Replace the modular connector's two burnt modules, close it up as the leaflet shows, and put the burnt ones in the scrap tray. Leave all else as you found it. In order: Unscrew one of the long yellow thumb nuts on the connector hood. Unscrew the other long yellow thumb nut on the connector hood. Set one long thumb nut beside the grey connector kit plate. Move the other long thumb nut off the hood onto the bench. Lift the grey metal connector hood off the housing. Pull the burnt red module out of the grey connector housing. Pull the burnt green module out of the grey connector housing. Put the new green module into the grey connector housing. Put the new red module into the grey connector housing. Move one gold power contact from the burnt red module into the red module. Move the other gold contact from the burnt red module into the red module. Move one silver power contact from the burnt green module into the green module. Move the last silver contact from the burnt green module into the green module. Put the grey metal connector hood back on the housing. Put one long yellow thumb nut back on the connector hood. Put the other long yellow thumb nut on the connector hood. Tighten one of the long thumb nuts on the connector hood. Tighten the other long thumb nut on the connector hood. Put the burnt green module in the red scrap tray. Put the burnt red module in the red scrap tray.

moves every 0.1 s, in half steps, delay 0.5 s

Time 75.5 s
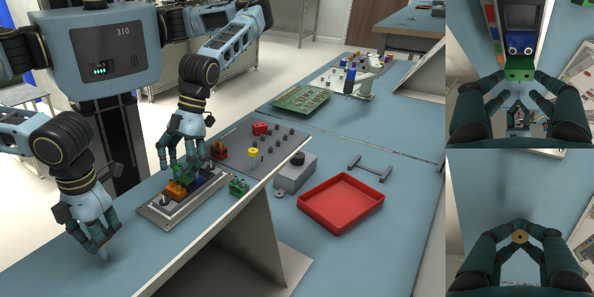C533 R438614349500600500589500454000t519497630i519504630m481504630r481498629e365551372 L471603391474591467579500439041t518528631i519471631m481476630r481525630e520536476

L498514499507500497500t500495499i500509498m500497501r500504501
L498518499t500496499i500507499m500494502r500506502
L499518502501500498500t500496500i500506499m500494502r500506502
L501516503t500497500i500505500m500495502r500505502
L499510504i500504499m500496501r500504501
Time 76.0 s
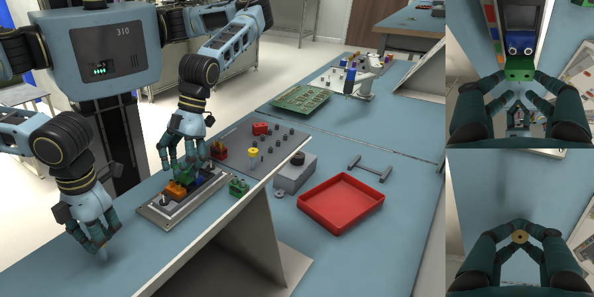C533 R438614349500600500589500454000t519497630i519504630m481504630r481498629e365551372 L471604391474591467579500439039t518527631i519472631m481485628r481515628e519536476

Lt500498499m500497500
Lt500498500i500504499m500497500r500503500
hold
Lt500496500i500506499m500501500r500499500
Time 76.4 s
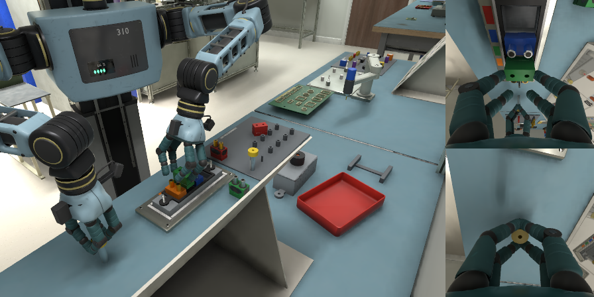C533 R438614349500600500589500454000t519497630i519504630m481504630r481498629e365551372 L471607391475592470579501439040t518528631i519472631m481480630r481521630e519537474

Lt500493499i500510498m500506499r500494499
L499500502501500498500m500505499
L499504502505502496500t500495499i500508499m500502500r500497500
L499508502506502494500t500496499i500507499m500499500r500501500
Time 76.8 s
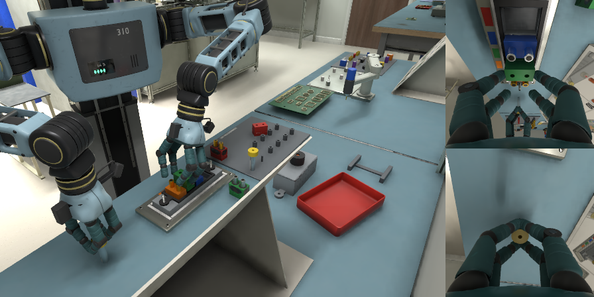C533 R438614349500600500589500454000t519497630i519504630m481504630r481498629e365551372 L471608391476592469579500439041t518528631i519471631m481476631r481525631e519537474

L499512502t500497499i500506499m500497500r500503500
L499512502i500505499r500504500
Lt500498499m500497500
Li500504500m500498501r500502501
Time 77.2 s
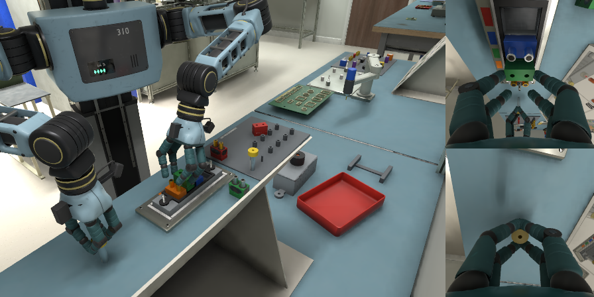C533 R438614349500600500589500454000t519497630i519504630m481504630r481498629e365551372 L471608391476592470579500439040t518527631i519471631m481480630r481520630e518537473

Lt500497499i500505499m500500501
Lt500493499i500510498m500505499r500495499
Lt500492499i500514497m500508498r500491498
L501502503t500493499i500512497m500506498r500494498
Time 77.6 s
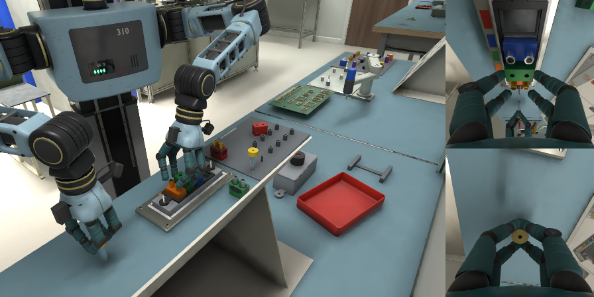C533 R438614349500600500589500454000t519497630i519504630m481504630r481498629e365551372 L471611391478594473578500438041t518528631i519471631m481477630r481523630e517538472

L501510503t500495499i500509498m500501500r500499500
L501516503t500496500i500507499m500497501r500503501e498502496
L501516503i500506499m500496501r500504501
L501512503t500498499i500503499m500499500r500501500
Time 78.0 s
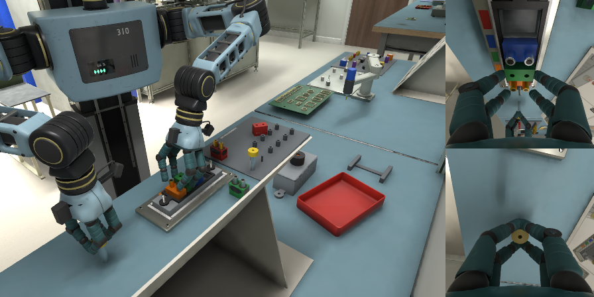C533 R438614349500600500589500454000t519497630i519504630m481504630r481498629e365551372 L471611391478594472578500438040t518527631i519472631m481480630r481521630e517538472

Lt500500499i500501500m500502499r500498499
Lt500502499i500498500m500501499r500500499
Lt500504500i500496500m500498500r500502500
Lt500509501i500490500m500487501r500513501
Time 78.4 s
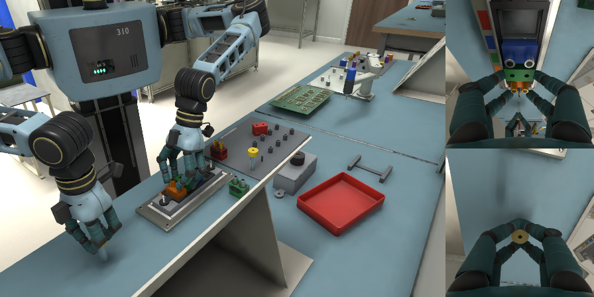C533 R438614349500600500589500454000t519497630i519504630m481504630r481498629e365551372 L471613391478594472578500438040t518528631i519472631m481480630r481520630e517538471

Lt500507500i500493500m500483501r500514501
Lt500503500i500497500m500488501
Lr500506501
L499492502
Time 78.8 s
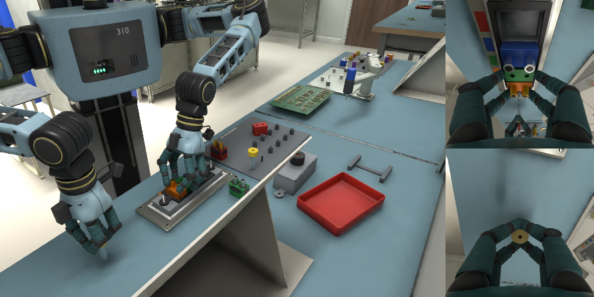C533 R438614349500600500589500454000t519497630i519504630m481504630r481498629e365551372 L471614391478594472578500438043t518529631i519470631m481479629r481521629e517538471

L499482502
L499468504500498500500r500501500
L504454508
L514454522498492499500
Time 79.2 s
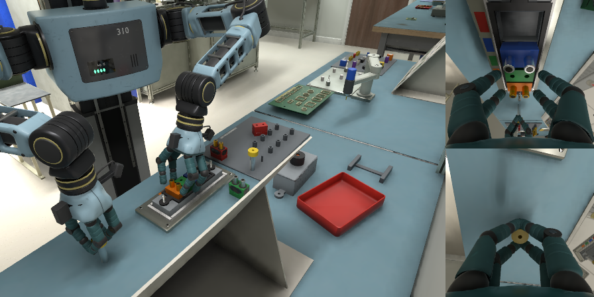C533 R438614349500600500589500454000t519497630i519504630m481504630r481498629e365551372 L471614391478594472578500438057t518536631i519463631m481465631r481534630e517538471

L530466544498486499500
L551482571497476501500
L572492597499468502500
L586498616498462503500
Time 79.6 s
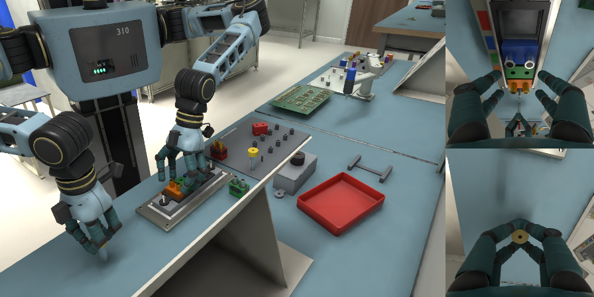C533 R438614349500600500589500454000t519497630i519504630m481504630r481498629e365551372 L471610391478594472579500438056t518536631i519464631m481464631r481536631e517536472

L592500624498458503500e539502647
L591500626499458502500e528512656
L590500628499458502500e512528662
L589502627499458502500e497554669
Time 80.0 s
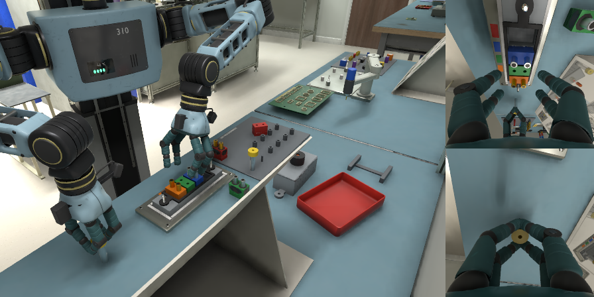C533 R438614349500600500589500454000t519497630i519504630m481504630r481498629e365551372 L478605399481593469585499447056t518536631i519464631m481464631r481536631e524532485

L590502628499456502500e477574670
L592502629500456500500e454584669
L593502630498456499500
L590508625498458499500
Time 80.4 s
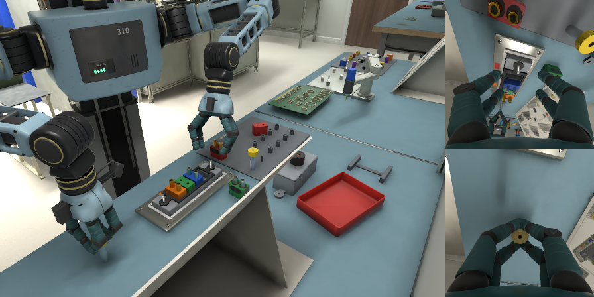C533 R438614350500600500589500454000t519497630i519504630m481504630r481498629e365551372 L494604421489592462595499470056t518536631i519464631m481464631r481536631e529534514

L582518615500460500500
L566526595501468498500
L548530568501476498500e443534549
L529526543501486498500e466522523
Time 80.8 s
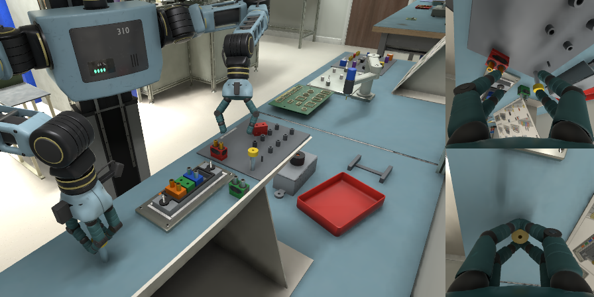C533 R438614350500600500589500454000t519497630i519504630m481504630r481498629e365551372 L511604443498591458600500496056t518536631i519464631m481464631r481536631e522549545

L513516521503492499500
hold
hold
hold
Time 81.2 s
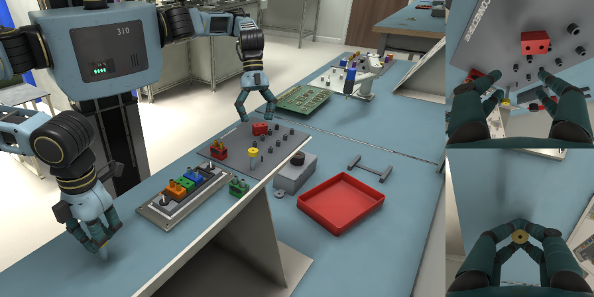C533 R438614350500600500589500454000t519497630i519504630m481504630r481498629e365552372 L525607462508590457598501519056t518536631i519464631m481464631r481536631e507559562

hold
hold
hold
L497498501
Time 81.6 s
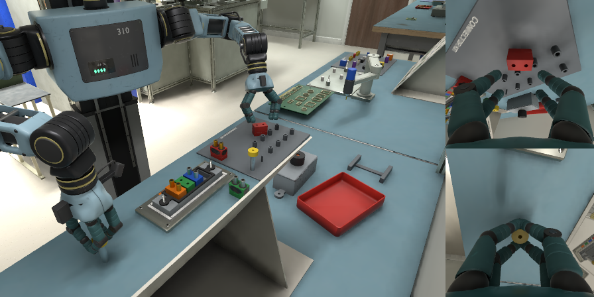C533 R438614350500600500589500454000t519497630i519504630m481504630r481498629e365551372 L528610466510590458597500523056t518536631i519464631m481464631r481536631e505561564

hold
hold
L497510501498502499500
L498520499
L498526499
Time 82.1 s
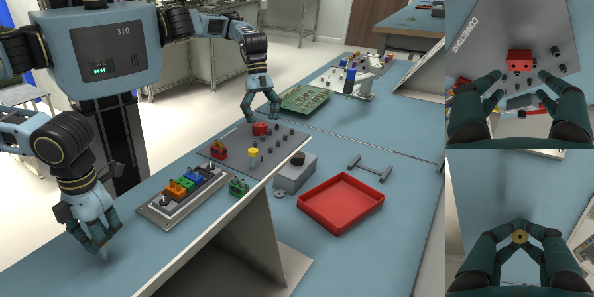C533 R438614350500600500589500454000t519498630i519504630m481504630r481498629e365551372 L528610466510591459597500523056t518536631i519464631m481464631r481536631e505561564

L497526501t500495500i500505500m500505500r500495500
L497520501
L497514501t500495500i500505500m500505500r500495500
Lt500495500i500505500m500505500r500495500
Lt500496500i500505500m500505500r500495500
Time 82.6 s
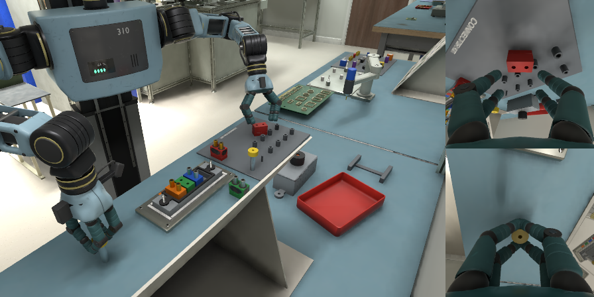C533 R438614350500600500589500454000t519498630i519504630m481504630r481498629e365551372 L528612466510590458597500523056t518536631i519464631m481464631r481536631e505560564

Lt500495499i500509499m500508499r500492499
L499498502t500487497i500520495m500519495r500481495
Lt500480493i500530488m500528489r500472489
L499496502t500484495i500525491m500519493r500481493
